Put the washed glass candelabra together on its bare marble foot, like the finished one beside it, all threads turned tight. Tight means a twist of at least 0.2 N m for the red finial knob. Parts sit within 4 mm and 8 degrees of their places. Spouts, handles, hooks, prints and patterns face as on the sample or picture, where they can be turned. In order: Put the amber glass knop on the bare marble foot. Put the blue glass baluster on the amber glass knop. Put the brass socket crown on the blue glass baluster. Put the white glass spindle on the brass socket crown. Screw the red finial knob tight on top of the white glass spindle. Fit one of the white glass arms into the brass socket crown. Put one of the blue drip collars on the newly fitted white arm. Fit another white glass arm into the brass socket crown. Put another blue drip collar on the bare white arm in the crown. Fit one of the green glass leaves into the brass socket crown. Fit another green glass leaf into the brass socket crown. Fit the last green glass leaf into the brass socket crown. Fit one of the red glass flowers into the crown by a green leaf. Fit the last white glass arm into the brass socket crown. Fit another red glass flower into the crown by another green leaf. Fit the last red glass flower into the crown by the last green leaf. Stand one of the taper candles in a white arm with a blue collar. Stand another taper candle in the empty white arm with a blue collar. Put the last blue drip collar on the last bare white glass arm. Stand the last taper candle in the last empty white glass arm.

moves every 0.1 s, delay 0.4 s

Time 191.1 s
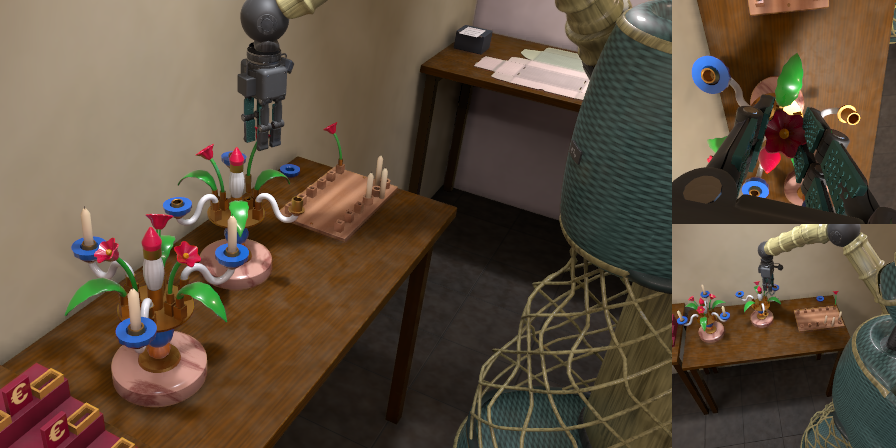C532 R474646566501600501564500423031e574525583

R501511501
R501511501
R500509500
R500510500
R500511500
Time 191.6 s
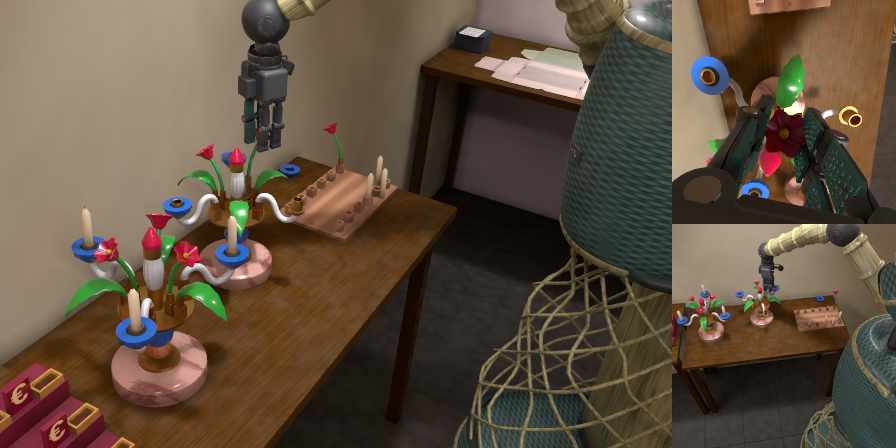C532 R474648566500600501564501423031e574526583

R500511500
R500509500
hold
R501501499
hold
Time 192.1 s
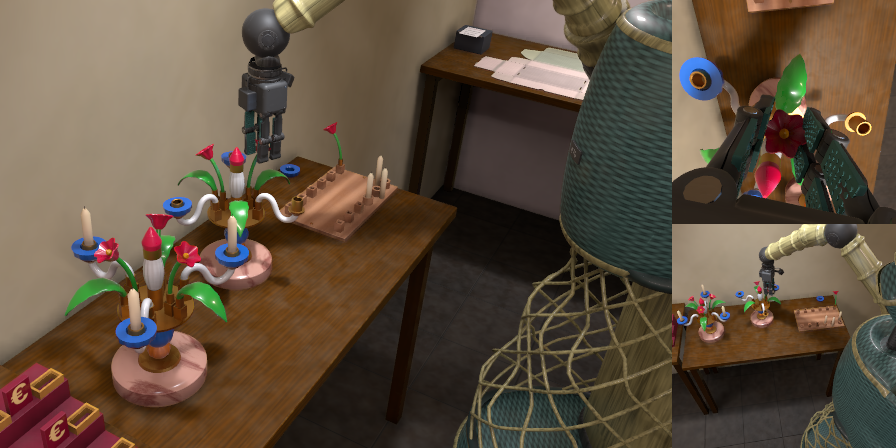C532 R474654566500600501564501423031e572528582

hold
R500499500500500500513
hold
hold
R500500500
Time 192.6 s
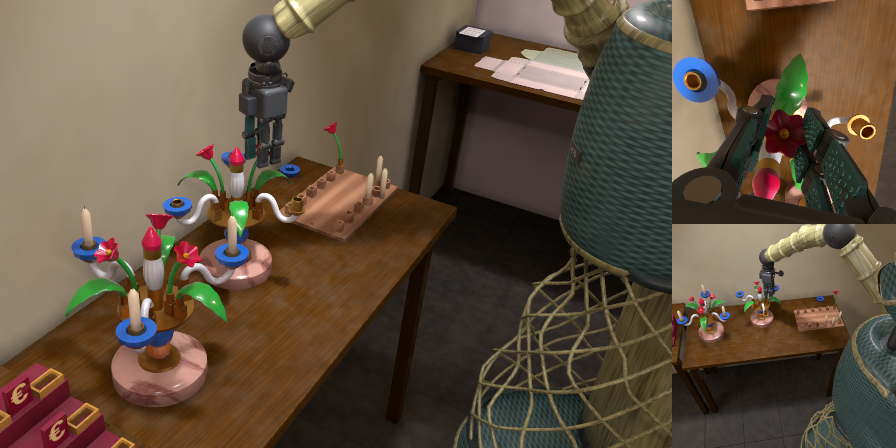C532 R474656566500600501564501423031e571529581

hold
hold
R500489500
R501478500
R502470501500502501500e512486505
R504469503499504501500e515483506
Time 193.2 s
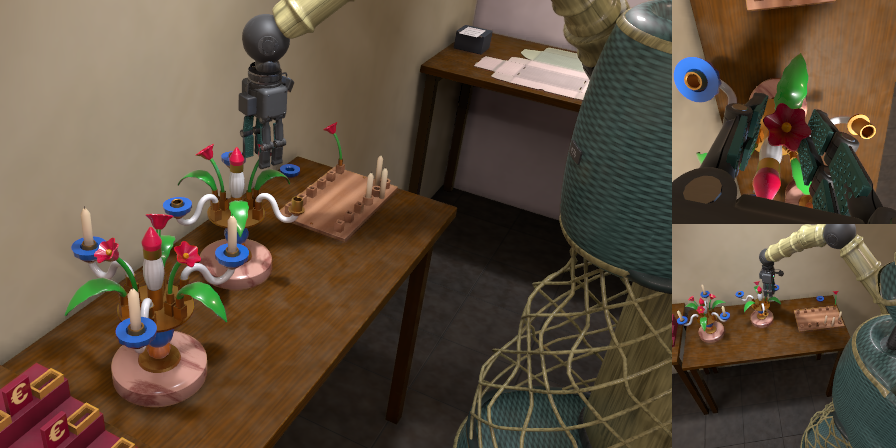C532 R474656566500600501564501423044e571529582

R510470514498507503500e521477509
R519472526497511504500
R528478535497513505500
R531485541497514506500
R531493544497514506500
